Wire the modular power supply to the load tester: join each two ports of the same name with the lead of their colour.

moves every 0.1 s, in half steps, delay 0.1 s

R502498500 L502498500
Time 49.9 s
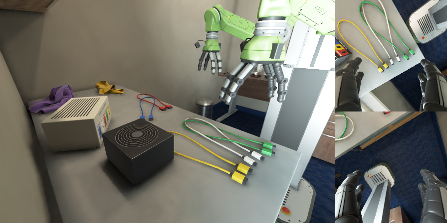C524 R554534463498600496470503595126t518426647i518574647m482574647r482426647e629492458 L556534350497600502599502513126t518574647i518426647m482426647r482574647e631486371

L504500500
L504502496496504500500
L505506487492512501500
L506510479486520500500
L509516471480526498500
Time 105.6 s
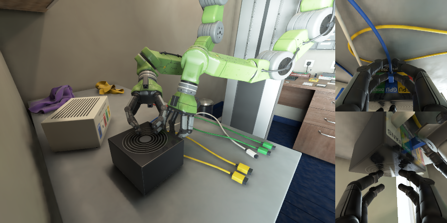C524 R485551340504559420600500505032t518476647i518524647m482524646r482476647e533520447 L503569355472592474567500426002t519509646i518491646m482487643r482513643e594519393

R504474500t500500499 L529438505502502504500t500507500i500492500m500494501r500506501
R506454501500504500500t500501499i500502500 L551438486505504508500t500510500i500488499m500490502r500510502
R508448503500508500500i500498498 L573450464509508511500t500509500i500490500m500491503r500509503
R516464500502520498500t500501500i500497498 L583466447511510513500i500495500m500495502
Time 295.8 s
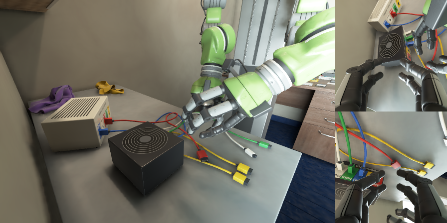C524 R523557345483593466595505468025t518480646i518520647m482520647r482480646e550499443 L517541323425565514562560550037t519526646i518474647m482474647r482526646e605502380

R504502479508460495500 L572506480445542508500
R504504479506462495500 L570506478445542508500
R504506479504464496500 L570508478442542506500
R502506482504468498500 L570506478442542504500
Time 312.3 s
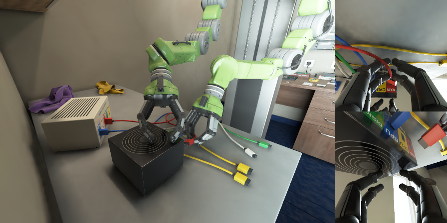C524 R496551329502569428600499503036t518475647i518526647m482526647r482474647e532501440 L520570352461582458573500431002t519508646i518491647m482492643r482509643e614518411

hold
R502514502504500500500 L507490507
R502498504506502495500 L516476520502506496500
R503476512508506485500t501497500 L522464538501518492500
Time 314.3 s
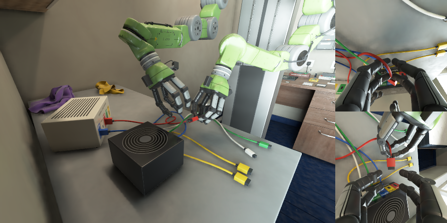C524 R507547361550583477550450430036t519473646i518526647m482526647r482474647e522486437 L527559367461587470551493414001t519508646i518491647m482492643r482509643e623515415

R512512503510504495500e497502488 Le498496500
R510510501
hold
hold
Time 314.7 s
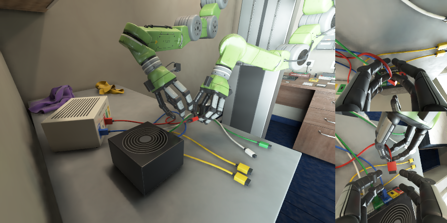C524 R509549361553583480546453425036t519473646i518526647m482526647r482474647e521486435 L528559367461587470551493414001t519508646i518491647m482492643r482509643e623514415

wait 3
L502498504
hold
L502496504
hold
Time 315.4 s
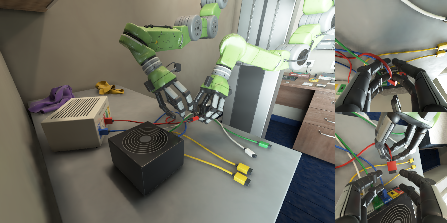C524 R509549361553583480546453425036t519473646i518526647m482526647r482474647e521486435 L528559367461587470551493414001t519508646i518491647m482492643r482509643e623514415

L502498502
R502500502
R508506497496494498500
R515514492492488499500
R523524489492486499500
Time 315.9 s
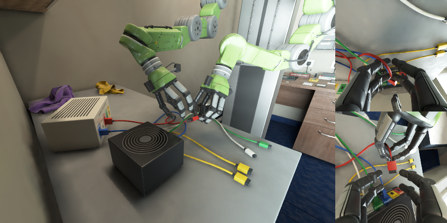C524 R510550361553582480548451427036t519473646i518526647m482526647r482474647e521486435 L528559367461587470551493414001t519508646i518491647m482492643r482510643e623514415

R527530489494488499500
R523526493496494498500
R516518496
R508508501
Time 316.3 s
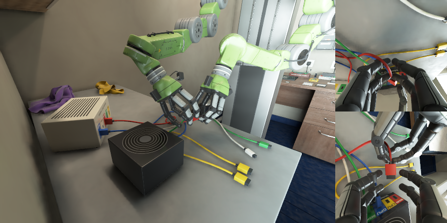C524 R514556358556581481553448433036t519473646i518526647m482526647r482474647e522488433 L528559367461587470551493414001t519508646i518491647m482492643r482510643e623514415

R504502502
hold
hold
Rt500502500i500497500m500498500r500503500
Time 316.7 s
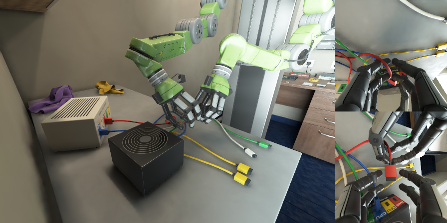C524 R515557358556581481552447433036t519473646i518526647m482526647r482474647e522489433 L528559367461587470551493414001t519508646i518491647m482492643r482510643e623514415

Rt500505500i500495500m500495500r500505500
Ri500495500r500505500
Rt500505500i500495500m500495500r500505500
Rt500505500i500495500m500495500r500505500
Rt500504500i500495500m500495500r500505500
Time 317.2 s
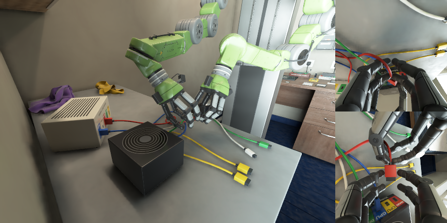C524 R515557358556581481552447433026t519479646i518521647m482521647r482479647e522489433 L528559367461587470551493414001t519508646i518491647m482492643r482510643e623514415

Rt499500500i500499500m500495500r500505500
Rm500495500r500506500
Rm500495500r500506500
Rm500495500r500506500
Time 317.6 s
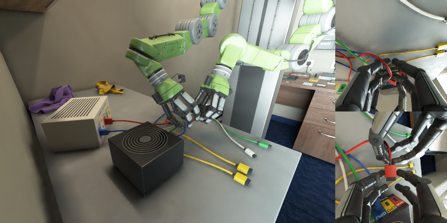C524 R515557358556581481552447433024t518480647i518520647m482515647r482486647e522489433 L528559367461587470551493414001t519508646i518491647m482492643r482510643e623514415

Rm500495500r500506500
Rm500495500r500506500
Rm500495500r500505500
Rm500495500
